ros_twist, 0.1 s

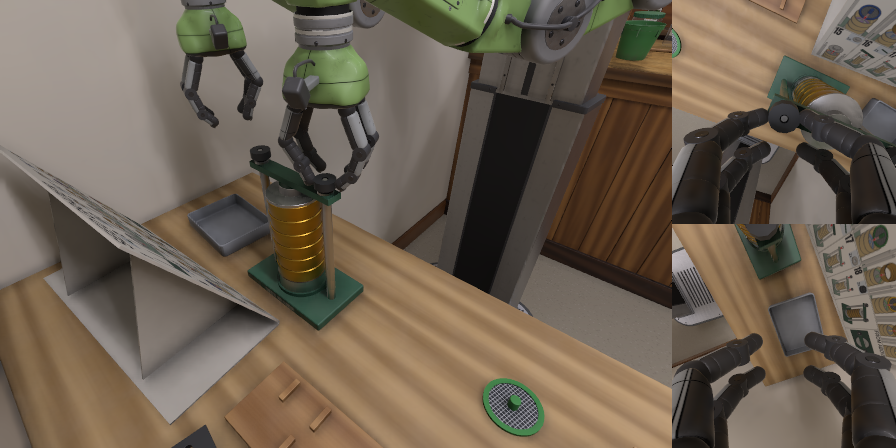R 583 -203 259, 0 0 -100, 97 -26 0, 38, tips 18 -27 147, 18 27 147, -18 27 147, -18 -27 147. L 569 38 239, 0 0 -100, 47 -88 0, 26, tips 18 21 147, 18 -22 147, -18 -21 146, -18 21 146. Camera 830 355 464, -51 -61 -60, -75 66 -3

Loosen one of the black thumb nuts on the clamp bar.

right_twist: {linear: {x: 0.000, y: 0.000, z: 0.000}, angular: {x: 0.00, y: 0.00, z: 0.00}}
right_gripper: {position: 0.038}
right_thumb: {thumb_x: 0.000, thumb_y: 0.000, thumb_z: 0.000}
right_index: {index_x: 0.000, index_y: 0.000, index_z: 0.000}
right_middle: {middle_x: 0.000, middle_y: 0.000, middle_z: 0.000}
right_ring: {ring_x: 0.000, ring_y: 0.000, ring_z: 0.000}
left_twist: {linear: {x: 0.000, y: 0.000, z: 0.000}, angular: {x: 0.00, y: 0.00, z: 0.00}}
left_gripper: {position: 0.011}
left_thumb: {thumb_x: 0.000, thumb_y: 0.021, thumb_z: -0.005}
left_index: {index_x: 0.000, index_y: -0.017, index_z: -0.007}
left_middle: {middle_x: 0.000, middle_y: -0.020, middle_z: -0.009}
left_ring: {ring_x: 0.000, ring_y: 0.020, ring_z: -0.009}
